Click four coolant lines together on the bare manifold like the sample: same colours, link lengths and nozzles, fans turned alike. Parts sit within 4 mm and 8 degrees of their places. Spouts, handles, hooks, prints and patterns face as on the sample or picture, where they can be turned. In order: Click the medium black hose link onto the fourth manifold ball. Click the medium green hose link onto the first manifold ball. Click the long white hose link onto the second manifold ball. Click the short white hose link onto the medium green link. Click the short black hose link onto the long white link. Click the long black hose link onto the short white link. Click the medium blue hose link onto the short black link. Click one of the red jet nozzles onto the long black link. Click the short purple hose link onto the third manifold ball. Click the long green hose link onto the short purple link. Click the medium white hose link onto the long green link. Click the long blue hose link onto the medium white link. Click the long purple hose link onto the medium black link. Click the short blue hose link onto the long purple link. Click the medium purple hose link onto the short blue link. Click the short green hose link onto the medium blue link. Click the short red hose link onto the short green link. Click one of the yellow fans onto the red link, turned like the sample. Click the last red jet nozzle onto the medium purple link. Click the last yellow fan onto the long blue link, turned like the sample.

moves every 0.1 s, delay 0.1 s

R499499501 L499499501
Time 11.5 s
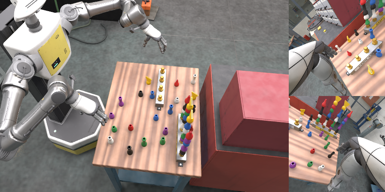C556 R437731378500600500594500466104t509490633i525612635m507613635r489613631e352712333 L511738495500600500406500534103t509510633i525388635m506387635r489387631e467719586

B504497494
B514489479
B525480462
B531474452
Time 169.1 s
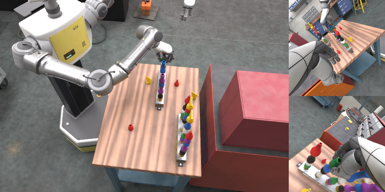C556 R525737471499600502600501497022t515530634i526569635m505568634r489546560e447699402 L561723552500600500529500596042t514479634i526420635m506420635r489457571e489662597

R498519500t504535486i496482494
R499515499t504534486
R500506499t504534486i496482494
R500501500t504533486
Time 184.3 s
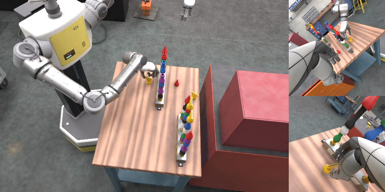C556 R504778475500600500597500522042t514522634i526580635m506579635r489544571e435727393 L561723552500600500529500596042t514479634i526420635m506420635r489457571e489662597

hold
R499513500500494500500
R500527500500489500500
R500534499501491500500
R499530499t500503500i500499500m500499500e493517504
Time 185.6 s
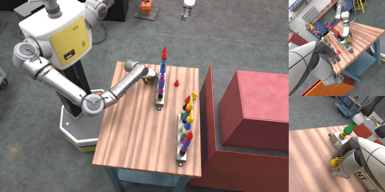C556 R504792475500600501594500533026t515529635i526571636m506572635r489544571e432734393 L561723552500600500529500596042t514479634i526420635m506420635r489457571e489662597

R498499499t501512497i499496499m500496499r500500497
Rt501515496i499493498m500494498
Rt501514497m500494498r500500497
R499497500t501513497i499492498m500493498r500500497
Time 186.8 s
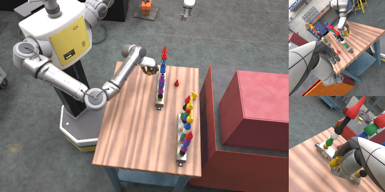C556 R504765474500600501600500504024t515531634i526571635m507572635r489545561e437723394 L561723552500600500529500596042t514479634i526420635m506420635r489457571e489662597

R499444501500517500500t501513497m499494497r500501499e518450511
R498445500500517500500t501513497e516445513
R500444499499517500500t501513497e514438515
R502445499499517501500t501513496m500494498e511436517 Le502508502
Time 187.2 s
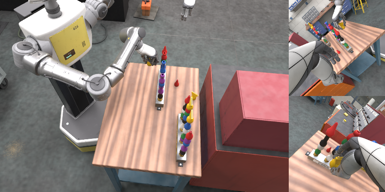C556 R505743474501600501598499480024t515531634i526571635m506571635r489546560e444703397 L561723552500600500529500596042t514479634i526420635m506420635r489457571e489662597

R506446499500517501500t500513496e506433518
R510447498500517500500t500513496e502430522
R518451497500517500500t500513497e500441526
R526458495500517500500t500513497
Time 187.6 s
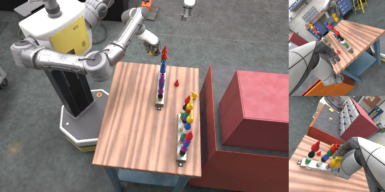C556 R508721474500600500590500456024t515531634i526571635m506572635r489546560e447675404 L561723552500600500529500596042t514479634i526420635m506420635r489457571e489662597

R533475494500515500500t500513497
R534493493499513500500t500513496
R526506494499510499500t500513496
R515511497500507499500t500513496
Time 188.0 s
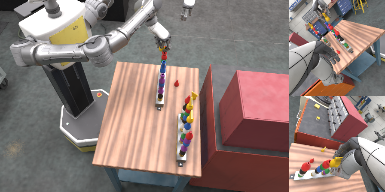C556 R522713471499600500579501438024t515531634i526571635m506572635r489546560e448664416 L561723552500600500529500596042t514479634i526420635m506420635r489457571e489662597

R505508498t500513497
Rt500513497
Rt500513497
R498499500t500513496
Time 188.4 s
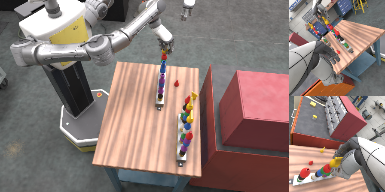C556 R525716471500600500576500435024t515531634i526571635m506572635r489546560e449666419 L561723552500600500529500596042t514479634i526420635m506420635r489457571e489662596

Rt500513496
Rt500513496
Rt500513497
R498499500t500513497
Rt500513497
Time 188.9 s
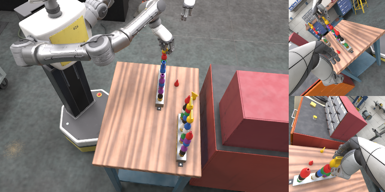C556 R525716471500600500576500435024t515531634i526571635m506572635r489546560e449666419 L562723552500600500529500596042t514479634i526420635m506420635r489457571e489662597

Rt500513496
Rt499513496
Rt499513496
R498501500500499500500t500522494i499489497m500490497r500500501
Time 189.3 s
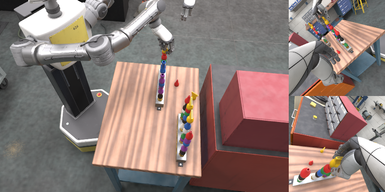C556 R525716471500600500576500435024t515531634i526571635m506572635r489546560e449666419 L561723552500600500529500596042t514479634i526420635m506420635r489457571e489662597

R497505501500498501500t502532488i498483495m500485494
R497509500499497501500t502533487
R497511500t502533487i497482494m499484493
R498512500t502533487r500500499
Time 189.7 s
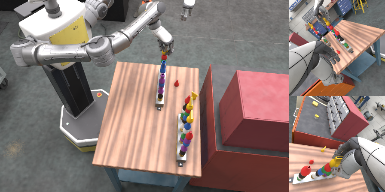C556 R525719471499600499578500438023t516532634i527571635m507571635r489546561e450668419 L561723552500600500529500596042t514479634i526420635m506420635r489457571e489662597

R498516500t502532487
R499519500t502533487e502507504
R499520500t504534486m500485495e502505505
R499513499t504533487e501502503
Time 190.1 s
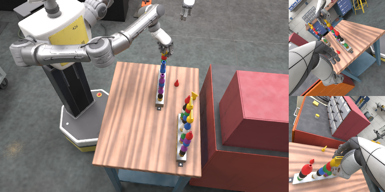C556 R524722471500600499578500438021t516533634i527571635m506570634r489546560e450669419 L561723552500600500529500596042t514479634i526420635m506420635r489457571e489662597

R499504499t504533486
R499500500t504533487
R499500500t504533486
Rt504533486
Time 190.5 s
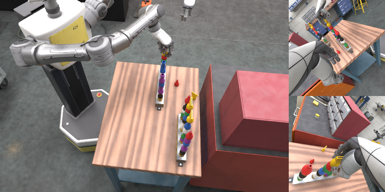C556 R525722471499600499578500437021t516533634i527570635m506570634r489546560e450667419 L562723552500600500529500596042t514479634i526420635m506420635r489457571e490663597

Rt504534486
Rt504533486
R498501500501501499500t504533486
R498501500502503498500t504533486
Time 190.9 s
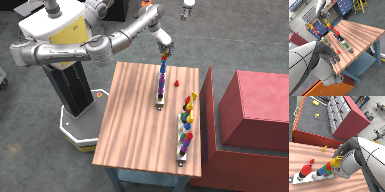C556 R525722471499600499578500437021t516533634i527571635m506570635r489546560e450667419 L561723552500600500529500596042t514479634i526420635m506420635r489457571e489662597

R497500499502505496500t504533486
R497500499502507495500t504533486m500485493
R497500500502507495500t504533486
R497500500502506496500t504533486
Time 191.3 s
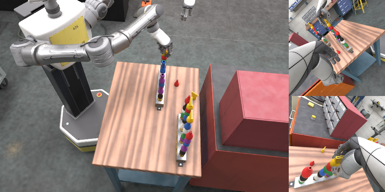C556 R524722471505600502573498432021t516533634i527570635m507570635r489546560e449667418 L561723552500600500529500596042t514479634i526420635m506420635r489457571e489662597

R498500500502504497500t504533486
Rt504532486
Rt504532486
R498499500500501500500t504533486
Rt504532486
Rt504532486 L496502495
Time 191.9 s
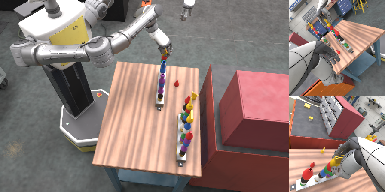C556 R524722471508600504570497429021t516533633i527571635m507570634r489546560e449667418 L561723552500600500529500596042t514479634i526420635m506420635r489457571e489662597

R499498500t504532486 L495507486
Rt502517495i498491498m500492497 L493515475
R499499500t500500501i500499500m500499500 L492521466
R499499500499501502500t500499500i500501500m500501500 L491525459
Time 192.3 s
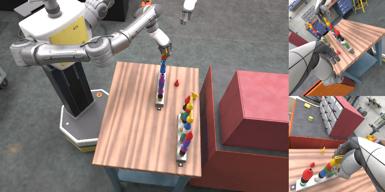C556 R524722471508600504570497429022t516533634i528571635m507571635r489546560e449667418 L560728544500600500529500596042t514479634i526420635m506420635r489457571e490666598

R499497500497501506500 L491527455
R499490501496499507500t500501499i500501500m500501500 L492529454
R499480500498496504500t500500499i500501500 L492530453
R494470494499493501500t499496499i500505499m500504499r500500501 L491529452
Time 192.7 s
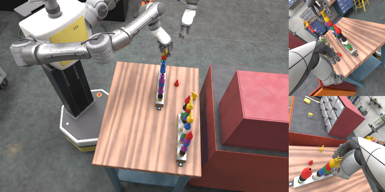C556 R525720471501600500571499429026t515531634i528573635m507573635r489546560e450666421 L558740526499600501529499596042t514479634i526420635m506420635r489457571e495681597

R485466484500490500500t499491500i499508500m500508500r500498505 L490528452e518535484
R476469474500488500500i498506500r500499506 L491529453e517534481
R469477465501487500500t499495501m500504501r500499506 L492530453e517535478
R464486460501486500500r500499506 L492530453
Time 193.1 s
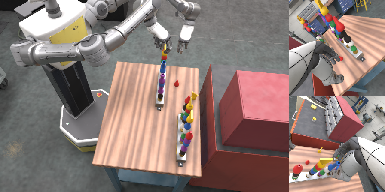C556 R518707464501600500580499440040t514523633i526579635m507580635r489545565e445659412 L555752506500600501529500596042t514479634i526420635m506420635r489457571e502696591

R463493459500486501500m500499500r500499505 L492530454
R462498459500486501500m500499500e471508443 L492531454
R462501459500486501500 L492532455
R462504458500486501500 L493530458
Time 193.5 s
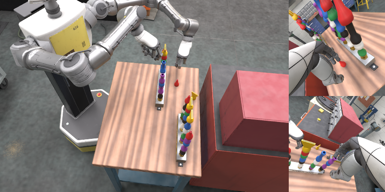C556 R503705447501600500591499458041t514522634i526579635m507580635r489544571e434658387 L552765487499600500529500596042t514479634i526420635m506420635r489457571e509710581

R462506458500486501500 L493527463
R462509458500486501500 L494523471
R463512459500486501500 L495518480
R465514462500487501500 L497511488
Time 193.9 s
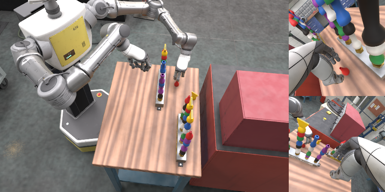C556 R489708430501600500597499477041t514522634i526579635m507580635r489544571e417663365 L550776472500600500529500596042t514479634i526420635m506420635r489457571e512721569

R469516467500488501500
R477516475500491501500
R485515484500493501500
R492511492 L499500501
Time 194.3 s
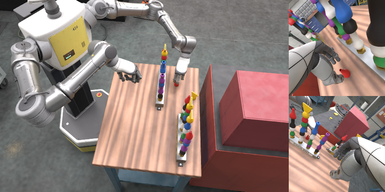C556 R478714417501600500600499492041t514522634i526579635m507580635r489544571e399671352 L549778470500600500529500596042t514479634i526420635m506420635r489457571e513723567

R496506497500498500500
hold
hold
hold
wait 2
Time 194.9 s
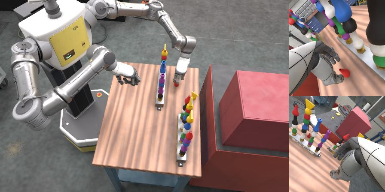C556 R476717416500600500600499495041t514522634i526580635m507580635r489544571e396673349 L549778470500600500529500596042t514479634i526420635m506420635r489457571e512723567

L500498500
hold
hold
hold
L499513500
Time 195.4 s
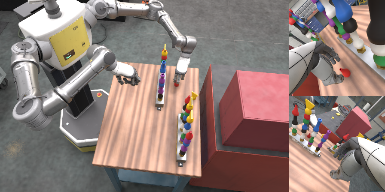C556 R477717416500600500600500495041t514522634i526580635m507580635r489544571e396673349 L550778470500600500529500596042t514479634i526420635m506420635r489457571e513723567

L500527499
L500533499
R499499500 L499528499t500499500i500501500m500502500
L498518500t501495500i500505500m500505500
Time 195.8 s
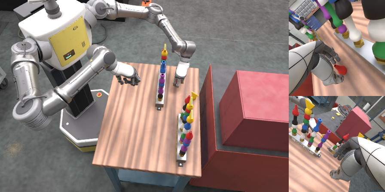C556 R477717416500600500600500495041t514522634i526580635m507580635r489544571e396673349 L550789470500600500529500596042t514479634i526420635m506420635r489457571e512728565

L498508500
Li500505500m500505500
Lt501497500i500505500m500505500
Lt500497500m500505500
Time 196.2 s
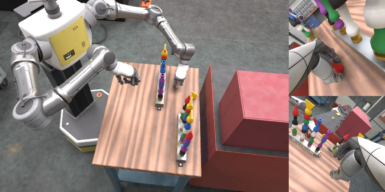C556 R477717416500600500600500495041t514522634i526580635m507580635r489544571e396673349 L550793470500600500529500596032t515474634i526426635m506426635r489457571e511730564

Lt500497500i500505500m500505500
Lt501497500i500505500m500505500
Lt500501500m500505500
Lt500497499i499501499m500501499
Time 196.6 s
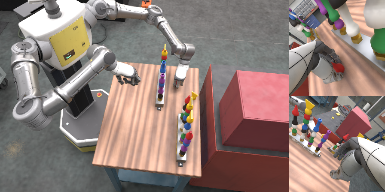C556 R477717416500600500600500495041t514522634i526580635m507580635r489544571e396673349 L550793470500600500529500596025t515473634i526431636m506431636r489457571e511730564

Lt501490498i499502499m500502498r500500498
Lt502483496i499504498m500504497r500500497
L499497500t501485497m500506498r500500497
L499487500t501487497i499507498m500507498r500500497
